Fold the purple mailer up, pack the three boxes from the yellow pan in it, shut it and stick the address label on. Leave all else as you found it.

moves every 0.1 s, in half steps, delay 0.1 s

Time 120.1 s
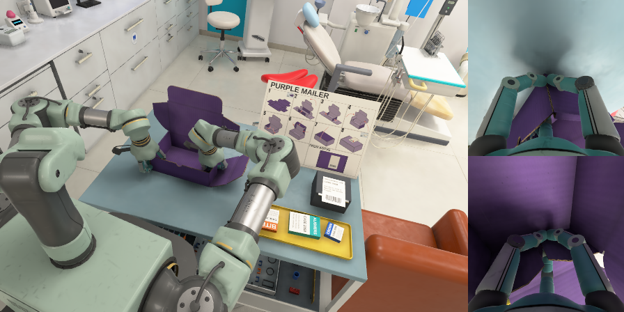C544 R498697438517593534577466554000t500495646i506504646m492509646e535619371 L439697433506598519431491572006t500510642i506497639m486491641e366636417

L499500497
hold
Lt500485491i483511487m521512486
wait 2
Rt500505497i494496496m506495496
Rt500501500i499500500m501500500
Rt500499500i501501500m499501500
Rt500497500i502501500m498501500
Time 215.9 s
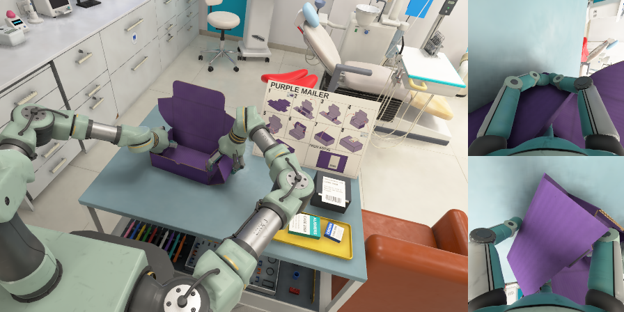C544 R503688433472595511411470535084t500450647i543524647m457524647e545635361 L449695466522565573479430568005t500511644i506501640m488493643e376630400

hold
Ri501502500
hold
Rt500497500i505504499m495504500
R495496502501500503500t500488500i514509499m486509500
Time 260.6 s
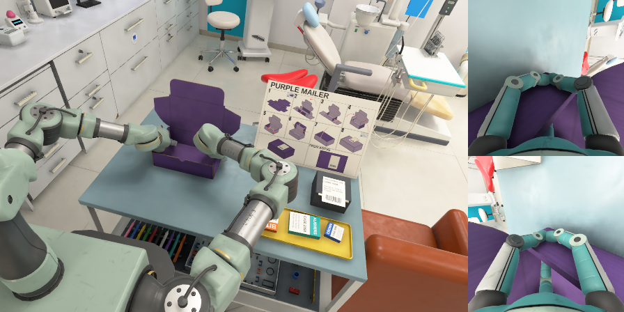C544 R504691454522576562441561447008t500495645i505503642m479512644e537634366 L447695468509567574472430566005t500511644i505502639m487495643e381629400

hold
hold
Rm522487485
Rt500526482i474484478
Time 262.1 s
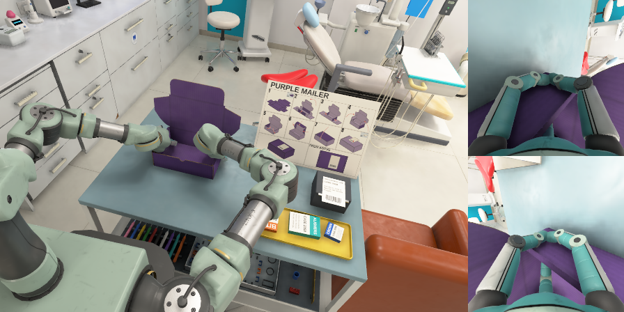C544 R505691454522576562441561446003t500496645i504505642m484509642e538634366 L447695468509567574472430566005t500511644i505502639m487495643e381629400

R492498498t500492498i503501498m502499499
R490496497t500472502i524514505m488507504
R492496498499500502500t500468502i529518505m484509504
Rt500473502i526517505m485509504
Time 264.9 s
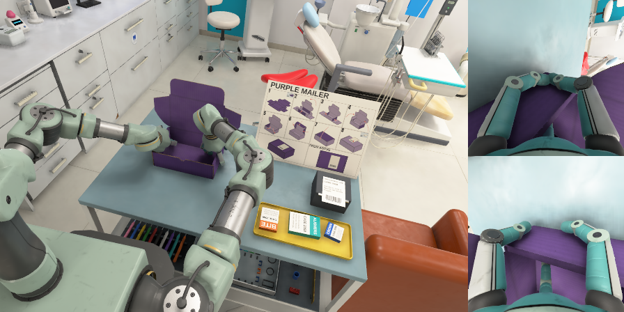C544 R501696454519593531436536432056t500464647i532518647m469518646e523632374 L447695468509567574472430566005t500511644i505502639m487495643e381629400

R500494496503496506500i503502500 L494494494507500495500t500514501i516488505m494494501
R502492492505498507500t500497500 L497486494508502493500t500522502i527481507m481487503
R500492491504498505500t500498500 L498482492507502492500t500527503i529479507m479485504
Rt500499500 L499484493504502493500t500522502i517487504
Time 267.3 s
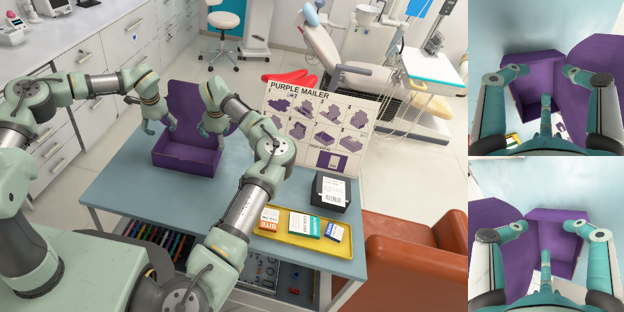C544 R498668445506595529433526430065t500459646i535520647m465520646e532615367 L446667456507595531470472591061t500538647i533481647m467481647e384607396

hold
R500496496 L497498496
R501496494 L496498495
hold
hold
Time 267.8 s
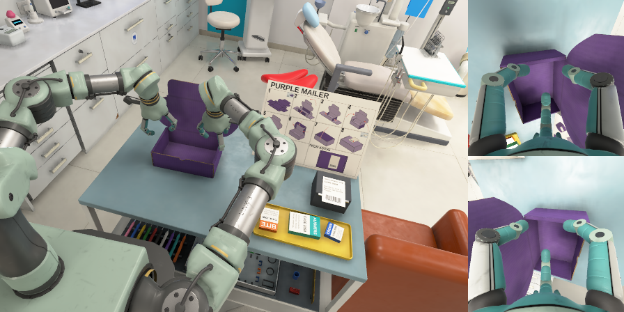C544 R498668445506595529433526430065t500459646i535520647m465520646e532615367 L446667455507595531470472591061t500538647i533481647m467481647e384607396

hold
R497532477493498501500 L487532479490496501500
R496566459487496502500 L479568461483492502500
R493596448485498503500 L476598448480492503500
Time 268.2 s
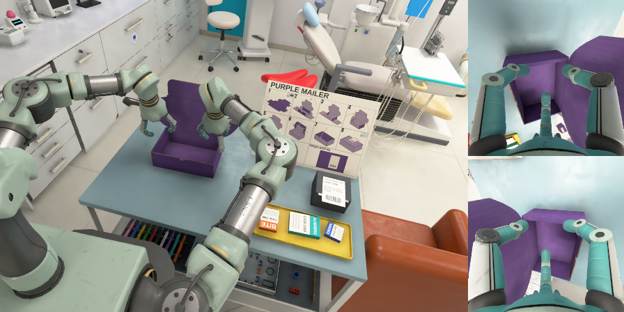C544 R498673441506596526434523428065t500459646i535520647m465520646e534618367 L444673452506596527469476592061t500538647i533481647m467481647e382610397

R492594452487500502500 L484596450485496503500
R491568451 L489570450
R490536449 L489538450
R490510449 L488510448
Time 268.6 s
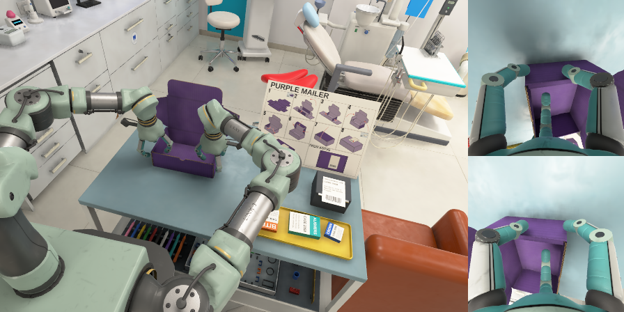C544 R496687433505598521434519427065t500459646i535520647m465520646e538625365 L442687444504598520467482593061t500538647i533481647m467481647e378616398

R487500445 L487500445
R487498438 L487496438
R484498429 L486498430498500499500m501500500e473486494
R484498422 L484498422
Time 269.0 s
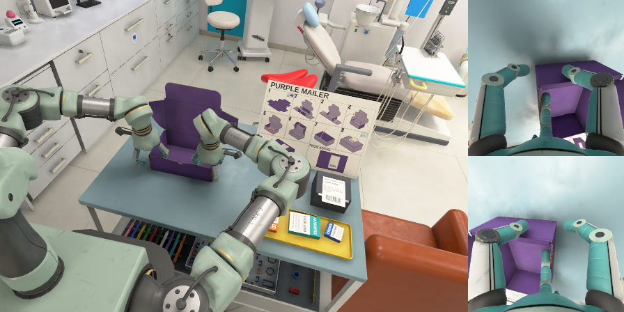C544 R494687422505598521434519427065t500459646i535520647m465519646e543625362 L440687433504598521467482593061t500538647i533481647m467481647e372614397

R483498420 L483498420
R484496418 L482496417
R483498420 L484496418
R481498419 L483498420
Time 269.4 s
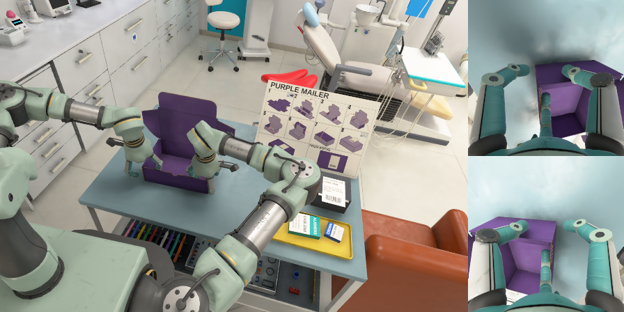C544 R491687407505598521434519427065t500459646i535520647m465519646e548625358 L437687418504598520467482593060t500538647i533481647m467481647e367611396

R484498422 L484498422
R486498439 L486498439
R491498458 L490498456
R493498471 L493498471
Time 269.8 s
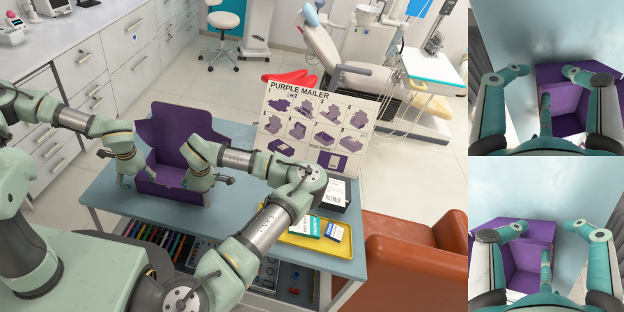C544 R489687396505598521434519427065t500459646i535520647m465520646e550625356 L434687407504598520467482593060t500538647i533481647m467481647e364610395

R495498476 L497498477
R498494492 L498494492
R501488507 L501488507
R502470517 L503472515
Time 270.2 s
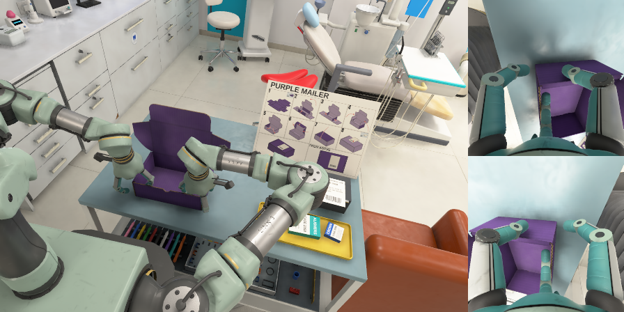C544 R489687394505598521434519427065t500459646i535520647m465520646e550624356 L434686405504598520467482593060t500538647i533481647m467481647e364610395

R503450515 L504452518
R502422513 L502424513
R501410507 L501408507
R499430502 L499428502
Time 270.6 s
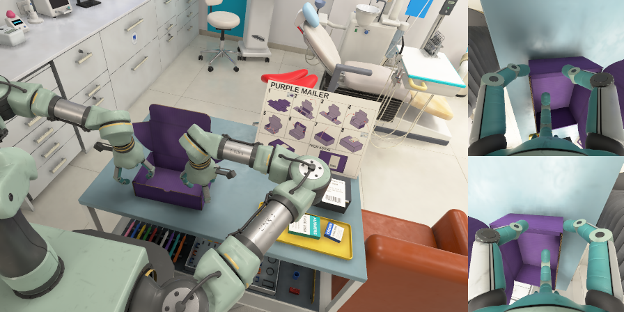C544 R489675397505598520434518427065t500459646i535520647m465520646e550617355 L435675408504598520467482593060t500538647i533481647m467481647e363603393

R498464499
hold
hold
hold
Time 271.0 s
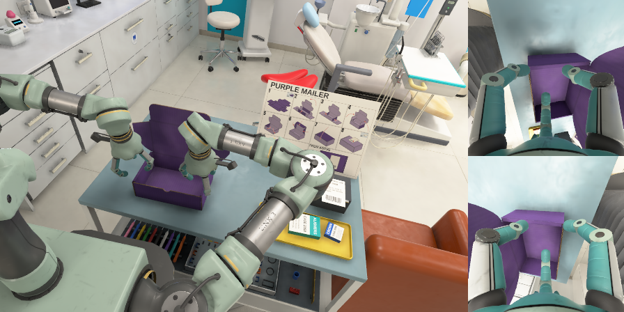C544 R489671397505598520434518427065t500459646i535520647m465520646e549615354 L435671408504598520467483593060t500538647i533481647m467481647e363601392

hold
L500496496
hold
hold
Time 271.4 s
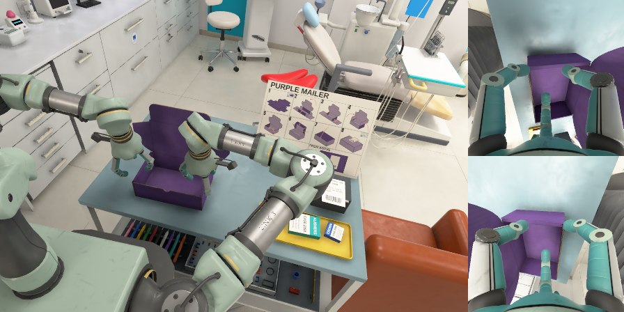C544 R489671397505598520434518427065t500459646i535520647m465520646e549615355 L435671408504598520467482593060t500538647i533481647m467481647e363601392

L501498498
hold
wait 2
R535498490500494500500t500496500i504503500m496503500 L485490498
R570498482498486499500t500487500i511507500m489507500 L471484498
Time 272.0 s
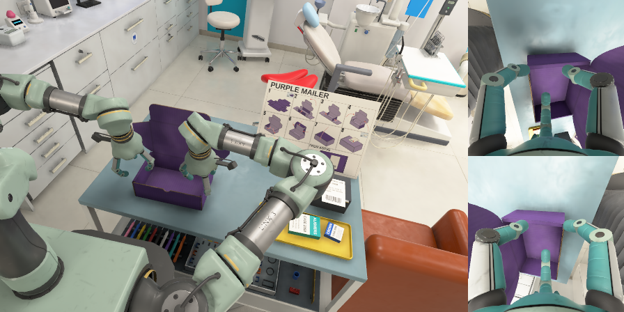C544 R490671397505598520435518427066t500459646i535520647m464520646e550615354 L435671408504598520467483593060t500538647i533481647m467481647e363601392

R588498478497474498500t500480500i518510500m482511500 L467480498497500501500
R578496479495464497500t500476500i522512500m478513500 L472480496495500502500
R569496483495458497500t500483500i518510500m483510500 L476482498495500502500
R565498486495456497500t500488500 L474484501495500502500
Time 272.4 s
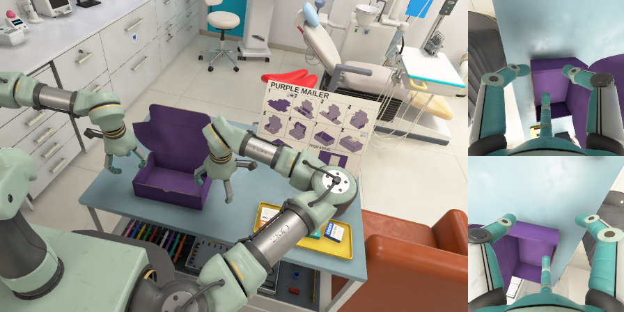C544 R505671394502598518451517415118t500433647i558533647m442534647e561615342 L429667408504598518467484593060t500538647i533481647m467481647e358599390

R565498486495456497500 L472486501495500502500
R563498485495456497500t500498500 L473486499495500502500
R564496483496458495500 L473486499495500502500
R564498483496456495500 L473484499495500502500
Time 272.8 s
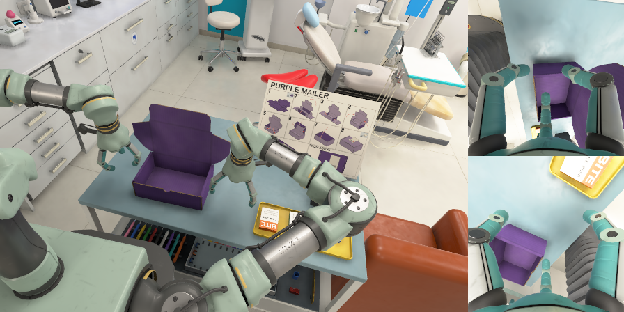C544 R517671391499599515476515404127t500428647i562536647m439536647e567616332 L425665408503599514468487594060t500538647i533481647m467481647e354598388

R566498484496456495500 L473484499495500502500
R565498486493456496500 L473484499495500502500
R563498485493458496500 L475486500495500502500
R563496485496458495500 L475486500495500502500
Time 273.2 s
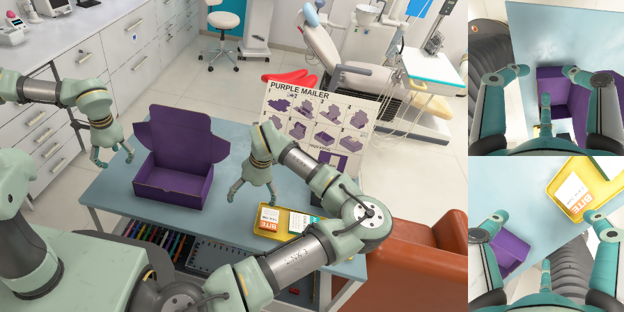C544 R530671389497599511504511401127t500428647i562536647m439536647e571617324 L420663408502599511468491594060t500538647i533481647m467481647e350598386

R564496483496456495500e510494469 L473486499495500502500
R564496483496456495500e509492471 L473484499496500500500
R563496485496456495500 L473484499496500500500
R563498485496456495500 L473484499495500502500
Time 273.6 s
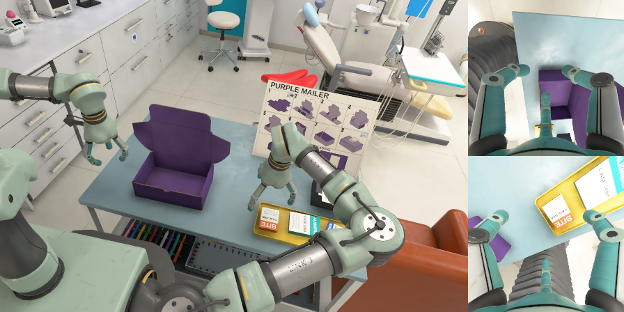C544 R542671386497600508531508405127t500428647i562536647m439536647e573616317 L416660409502600508468493594060t500538647i533481647m467481647e347597384

R563500485493456496500 L473486499495500502500
R566500484493456496500 L475486500495500502500
R565500486494456494500 L473486499493500501500
R563502485496456495500 L473484499
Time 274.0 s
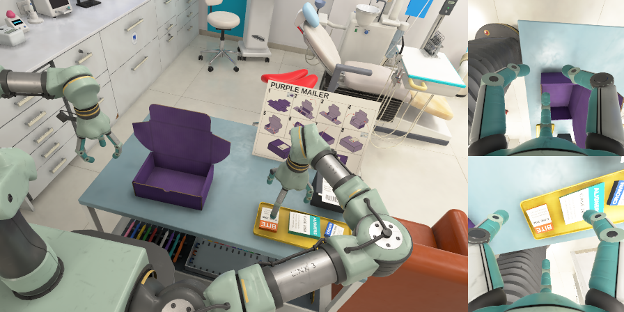C544 R554672383498600503556504417127t500428647i562536647m439536647e575616314 L411658409501600504468497595060t500538647i533481647m467481647e344596383

R567506482496458495500 L470482500495500502500
R572516483495462497500 L469482499
R572542483497472496500 L462480499497500501500
R566562484499482497500 L460478498497500501500
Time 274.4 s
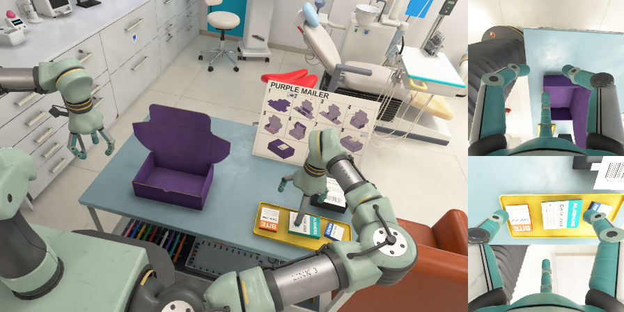C544 R567675381499600500574501433127t500428647i562536647m439536647e576617310 L406655409500600501468499595060t500538647i533481647m467481647e340595380

R544552488 L469482499
R520524493
hold
hold
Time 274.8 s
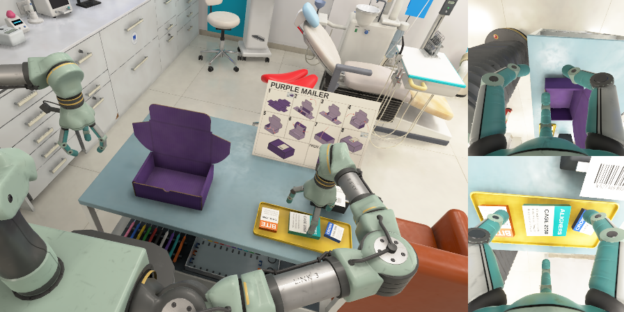C544 R573682379500600500576500435127t500428647i562536647m439536647e577621308 L402653409500600500468500595060t500538647i533481647m467481647e338594379

hold
R497496498
hold
R496496500 L496500500
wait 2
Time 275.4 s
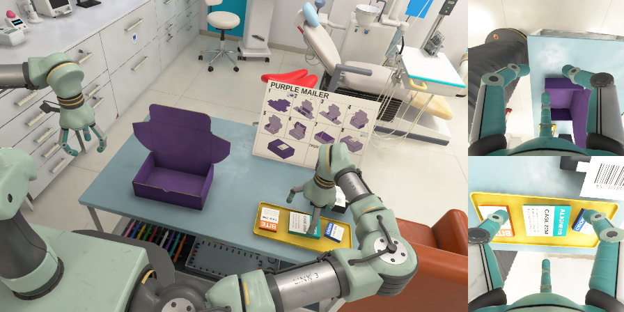C544 R573682379500600500576500435127t500428647i562536647m439536647e577621309 L402653409500600500468500595060t500538647i533481647m467481647e338595379

hold
R497496498
hold
R497500496t500503500i497499500m502499500
R498524495498500499500t500507501i493496502m507496502
R498552492t500503500i499499500m502499500
